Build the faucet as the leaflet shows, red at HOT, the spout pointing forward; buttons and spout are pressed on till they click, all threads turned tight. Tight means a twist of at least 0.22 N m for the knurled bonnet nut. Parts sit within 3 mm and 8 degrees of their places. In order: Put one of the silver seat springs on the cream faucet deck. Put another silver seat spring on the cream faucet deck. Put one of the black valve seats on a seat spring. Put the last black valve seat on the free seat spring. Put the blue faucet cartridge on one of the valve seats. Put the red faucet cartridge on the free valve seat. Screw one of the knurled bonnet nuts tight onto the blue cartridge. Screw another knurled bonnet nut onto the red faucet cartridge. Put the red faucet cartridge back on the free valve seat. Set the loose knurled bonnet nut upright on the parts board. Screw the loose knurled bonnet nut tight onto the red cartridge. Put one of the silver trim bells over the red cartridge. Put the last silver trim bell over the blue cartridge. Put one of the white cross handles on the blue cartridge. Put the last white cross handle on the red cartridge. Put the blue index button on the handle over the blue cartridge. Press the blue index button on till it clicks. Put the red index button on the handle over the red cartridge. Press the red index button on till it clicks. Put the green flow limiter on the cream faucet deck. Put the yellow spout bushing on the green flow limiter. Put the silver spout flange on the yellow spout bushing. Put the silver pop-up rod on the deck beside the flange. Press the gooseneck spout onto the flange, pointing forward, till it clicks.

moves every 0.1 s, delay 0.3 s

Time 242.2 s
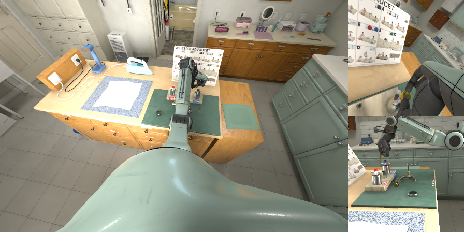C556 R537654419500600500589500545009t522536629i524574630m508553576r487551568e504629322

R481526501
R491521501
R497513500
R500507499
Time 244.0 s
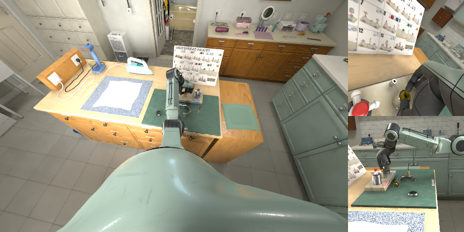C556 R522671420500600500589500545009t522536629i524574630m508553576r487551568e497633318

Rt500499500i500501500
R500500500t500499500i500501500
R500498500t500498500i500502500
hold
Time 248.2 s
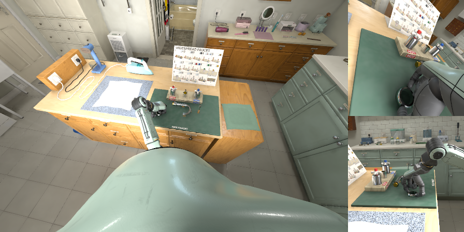C556 R470687381500600500578500563033t521520633i521592634m508552589r487548580e480656283

R499503499t500501502i500497500m500500499r500500499
Rt500505501i501493499m500500496r500500496
Rt500509499i501491498
Rm500500496r500500496
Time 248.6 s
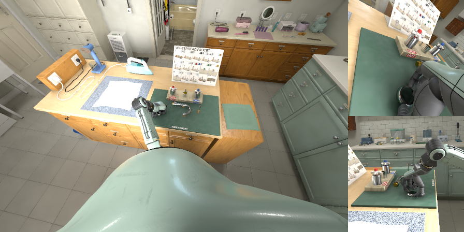C556 R470687381500600500578500563029t521523630i522590631m508552589r487548580e480656283

Rt501509496i501491497m500500496r500500497
Rm500500496r500500497
R500501500m500500496r500500497
R500497500m500500496r500501497
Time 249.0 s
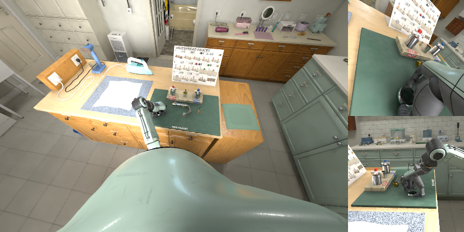C556 R469688381500600500578500563028t521524630i522588631m508552585r487548575e481656283

R504491503
R510484507m500500496r500501497
R519480514
R528478521
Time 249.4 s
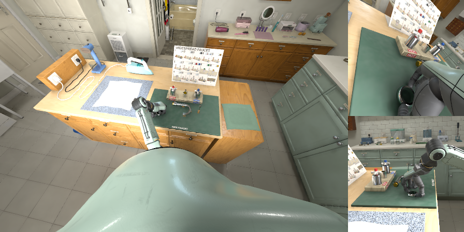C556 R470687381500600500578500563027t522524629i522588630m508552580r487549571e481656283

R534478525m500502499r500501498
R536479527
R538481529
R539482529r500502499
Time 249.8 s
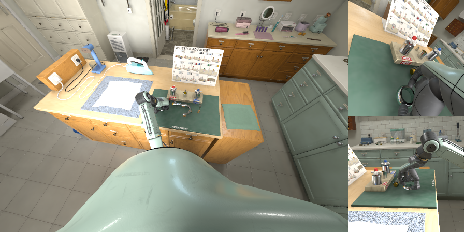C556 R479678388500600500578501563027t522524629i522588630m508552577r487549569e483653291

R539485529
R539486529
R539488529
R539490529
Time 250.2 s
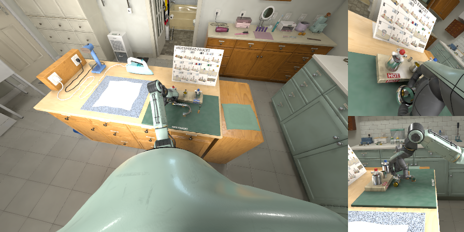C556 R496670401499600499578501563028t522524629i522588630m508554576r487551567e489646302

R537495527
R531500524
R521506516
R511509508
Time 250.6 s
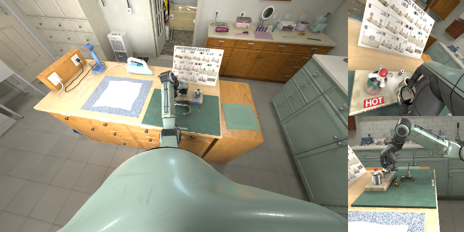C556 R514665414499600499578501563028t522524629i522588630m508554576r487552567e496638313

R503508503
R500504501
R499502500
hold
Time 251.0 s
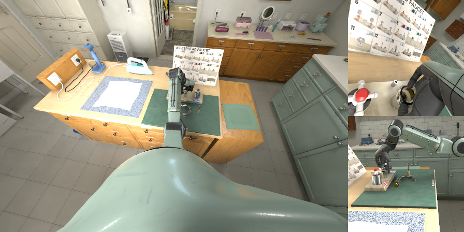C556 R522668420499600499578501563028t522524629i522588630m508554576r487552567e499636316

hold
hold
R500502499
R500504498
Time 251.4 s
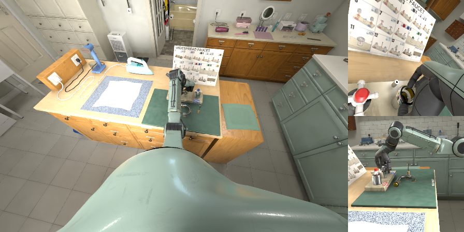C556 R522669420500600500578500563028t522524629i522588630m508554576r487552567e499636315

R500506498
R499507499
R499510500
R500512500
R500512500
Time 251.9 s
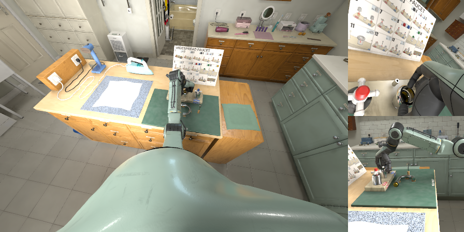C556 R522671420500600500578500563028t522524629i522588630m508554576r487552567e499637314

R500510500
R500506500
hold
hold
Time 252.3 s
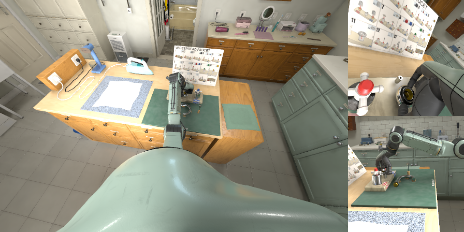C556 R522676420500600499578501563028t522524629i522588630m508554576r487552567e498638313

hold
R500500500t500504499i500496499
R500501500t499500500i500499500
Rt500499500i500501500
hold
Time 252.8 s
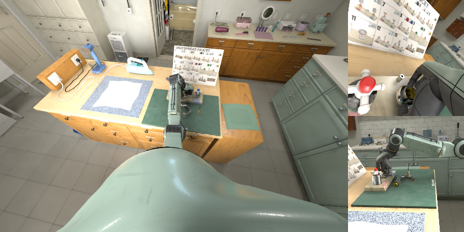C556 R522677420500600500578500563028t522524629i522588630m508554576r487552567e499638313

R500499500t500499500i500501500
R500497500t500498500i500501501
R500492500t499495505i499504506
R500486500t498497504i499503505m500499505r500498505
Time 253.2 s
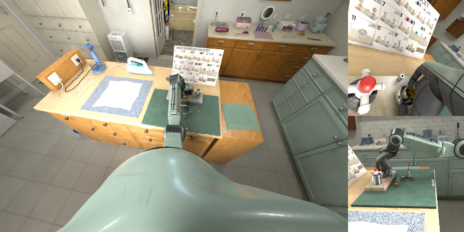C556 R522677420500600500578500563031t521523629i522590631m508554576r487552567e499638313

R500481500m500498509r500498506
R500479500t500500502m500498509r500499506
R500482500t500500501m500500507r500499507
R500487499t501500501m500500505r500499506
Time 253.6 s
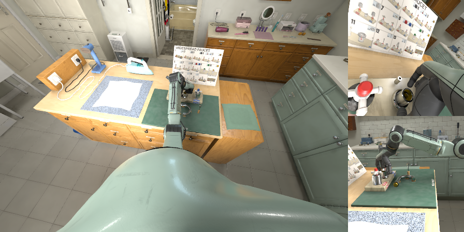C556 R522671420500600500578500563035t520519633i521594636m508553581r487550571e499637314

R500493500r500498505
Rm500500502r500499503
hold
hold
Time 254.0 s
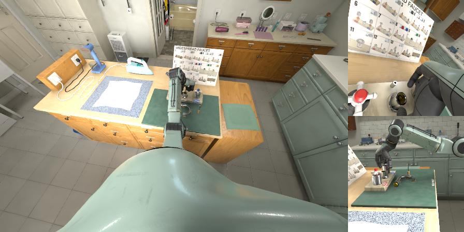C556 R522665420500600500578500563035t521519635i521593636m508552588r487549578e499636316

hold
Rt500497503i500504505m500500505
Rt502488510i502514512m499506526
Rt501478513i503525513m498533552
Rt496473509i506525507m498563553
Rt499480504i507513503m500561535
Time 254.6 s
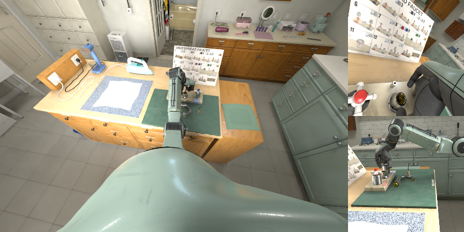C556 R522666420500600500578500563042t521515638i521599642m508552597r487548580e499636316

Rt500490500i507504500m503544509
Rt500496499i504502500m502520500
hold
hold
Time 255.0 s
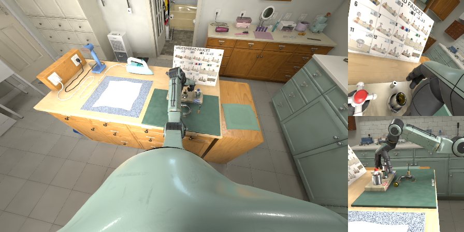C556 R522666420500600500578500563114t520488648i529624650m507617651r487548580e499636316

hold
hold
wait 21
R500497500t500509502i501498500m501496500
R500494500t500512502i501494500m501493500
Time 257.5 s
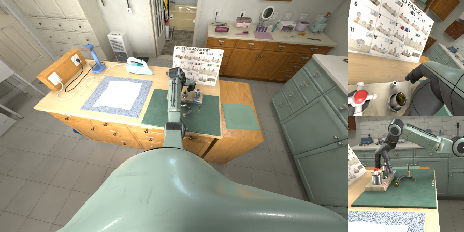C556 R522666420500600500578500563116t519487647i530623650m508626650r487548580e499636316

R500492500t500515501i500491500m500490500
R500491500t500512500i500493499m500489500
R500489499t500510500i500493499m500489500
R501487498t500509500i500492499m500489500
R503486496t500510500i500490500m500489500
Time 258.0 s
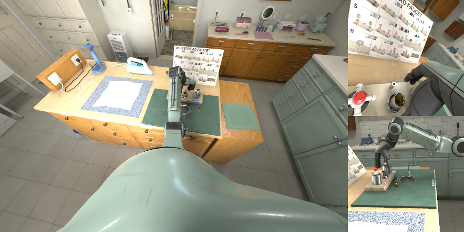C556 R522663420500600500578500563097t519500649i531614651m508618650r487548580e499635317

R505486493t500511500i500490500m500489500
R506487490t500510500i500489500m500489500
R508488488t500509500i500489500m500489500
R509491486t500508500i500489500m500489500
